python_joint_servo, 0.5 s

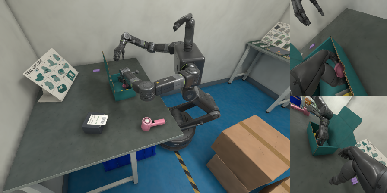R joints 75 41 -39 76 98 -80 -42, 598 -211 953, 9 24 -97, 37 89 26, 87, tips 15 -4 124, 21 97 125, 4 98 126, -12 98 122, -27 95 107. L joints 95 30 -95 90 93 -47 -9, 536 12 821, -1 0 -100, -39 92 0, 49, tips 15 -9 124, 24 -73 126, 6 -74 125, -10 -43 56, -22 -42 51. Torso joints 198. Base. Camera 363 966 1569, -1 -73 -68, -100 -1 2
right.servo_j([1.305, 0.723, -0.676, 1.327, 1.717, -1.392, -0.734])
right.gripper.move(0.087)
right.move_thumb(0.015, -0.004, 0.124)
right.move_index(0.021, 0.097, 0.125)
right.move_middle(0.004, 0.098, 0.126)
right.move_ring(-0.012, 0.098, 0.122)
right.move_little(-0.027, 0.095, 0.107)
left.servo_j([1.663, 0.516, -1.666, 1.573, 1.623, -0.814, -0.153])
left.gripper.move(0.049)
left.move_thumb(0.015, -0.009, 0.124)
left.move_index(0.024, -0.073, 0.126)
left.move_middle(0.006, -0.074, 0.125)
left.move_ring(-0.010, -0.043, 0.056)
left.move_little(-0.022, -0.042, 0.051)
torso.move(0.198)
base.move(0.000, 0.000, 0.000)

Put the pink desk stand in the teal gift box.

right.servo_j([1.497, 0.392, -0.835, 0.978, 1.723, -1.730, -1.064])
right.gripper.move(0.053)
right.move_thumb(0.015, 0.014, 0.125)
right.move_index(0.021, 0.078, 0.125)
right.move_middle(0.004, 0.079, 0.126)
right.move_ring(-0.012, 0.079, 0.122)
right.move_little(-0.027, 0.079, 0.109)
left.servo_j([1.669, 0.516, -1.663, 1.575, 1.627, -0.822, -0.152])
left.gripper.move(0.053)
left.move_thumb(0.016, -0.008, 0.124)
left.move_index(0.024, -0.076, 0.125)
left.move_middle(0.007, -0.077, 0.125)
left.move_ring(-0.011, -0.043, 0.056)
left.move_little(-0.021, -0.041, 0.051)
